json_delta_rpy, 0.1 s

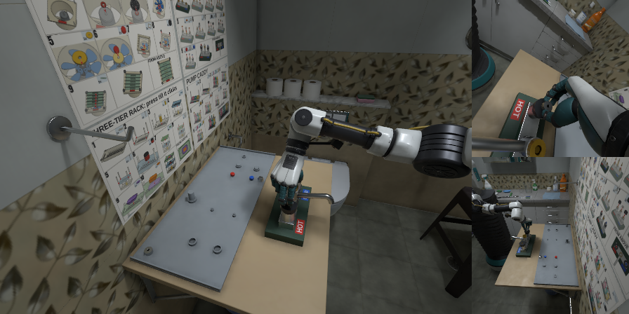R 460 -478 139, 0 0 -100, 44 90 0, 16, tips 16 30 124, 25 61 126, 6 61 126, -10 43 56, -22 41 51. Base. Camera 560 57 638, 9 -83 -55, -100 -8 -3

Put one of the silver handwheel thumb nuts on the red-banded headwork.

{"arm": {"position": {"x": 0.1, "y": 0.3, "z": -1.4}, "grip": 0.02}}
